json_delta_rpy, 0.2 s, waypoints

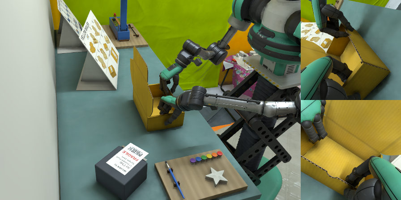R 474 -54 54, -2 11 -99, 100 1 -2, 0, tips 15 39 124, 24 52 125, 8 51 125, -10 43 56, -22 42 51. L 546 101 43, 37 -12 -92, 5 99 -11, 18, tips 16 -29 124, 23 -63 124, 6 -61 124, -10 -43 56, -22 -42 51. Base. Camera 866 865 689, -26 -79 -56, -96 29 4

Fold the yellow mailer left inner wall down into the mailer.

{"right": {"position": {"x": 0.7, "y": -0.1, "z": -0.7}, "rotation": {"roll": 0.0, "pitch": 0.1, "yaw": -0.1}, "thumb": {"thumb_x": 1.1, "thumb_y": 25.8, "thumb_z": -11.9}, "index": {"index_x": -2.1, "index_y": -8.2, "index_z": -3.2}, "middle": {"middle_x": -3.2, "middle_y": -15.2, "middle_z": -9.0}, "ring": {"ring_x": -0.1, "ring_y": 0.2, "ring_z": -0.3}, "little": {"little_x": 0.3, "little_y": 0.0, "little_z": 0.0}}, "left": {"position": {"x": 2.0, "y": -2.0, "z": -9.2}, "rotation": {"roll": 5.3, "pitch": -0.1, "yaw": 2.0}, "grip": 0.20, "thumb": {"thumb_x": 0.3, "thumb_y": -0.6, "thumb_z": -0.3}, "index": {"index_x": 0.0, "index_y": -2.0, "index_z": 0.0}, "middle": {"middle_x": 0.0, "middle_y": -2.0, "middle_z": 0.0}, "ring": {"ring_x": -0.2, "ring_y": -0.3, "ring_z": 0.6}, "little": {"little_x": 0.3, "little_y": -0.1, "little_z": -0.1}}}
